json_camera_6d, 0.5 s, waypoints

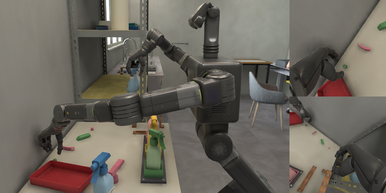R -48 -125 1311, 0 97 26, -100 -1 2, 31, tips 15 24 124, 23 70 125, 6 69 125, -10 40 66, -21 39 60. L -396 234 1048, 0 97 26, 89 12 -44, 44, tips 15 -17 124, 24 -76 125, 6 -76 125, -10 -40 66, -22 -39 60. Base. Camera 564, 0 -97 -26
{"right": {"position": [-0.048, -0.125, 1.311], "rotation": [-0.026, 0.262, -0.965, -1.000, -0.011, 0.024], "gripper": 0.031, "thumb": [0.015, 0.024, 0.124], "index": [0.023, 0.070, 0.125], "middle": [0.006, 0.069, 0.125], "ring": [-0.010, 0.040, 0.066], "little": [-0.021, 0.039, 0.060]}, "left": {"position": [-0.396, 0.234, 1.048], "rotation": [0.457, -0.226, 0.860, 0.889, 0.119, -0.441], "gripper": 0.044, "thumb": [0.015, -0.017, 0.124], "index": [0.024, -0.076, 0.125], "middle": [0.006, -0.076, 0.125], "ring": [-0.010, -0.040, 0.066], "little": [-0.022, -0.039, 0.060]}, "base": [0.000, 0.000, 0.000]}

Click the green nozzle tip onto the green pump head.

{"right": {"position": [-0.048, -0.125, 1.311], "rotation": [-0.026, 0.261, -0.965, -1.000, -0.011, 0.024], "gripper": 0.031, "thumb": [0.015, 0.024, 0.124], "index": [0.023, 0.070, 0.125], "middle": [0.006, 0.069, 0.125], "ring": [-0.010, 0.041, 0.065], "little": [-0.021, 0.039, 0.059]}, "left": {"position": [-0.396, 0.246, 1.053], "rotation": [0.456, -0.233, 0.859, 0.890, 0.119, -0.440], "gripper": 0.035, "thumb": [0.015, -0.022, 0.124], "index": [0.023, -0.071, 0.125], "middle": [0.006, -0.071, 0.125], "ring": [-0.010, -0.040, 0.066], "little": [-0.021, -0.039, 0.060]}, "base": [0.000, 0.000, 0.000]}
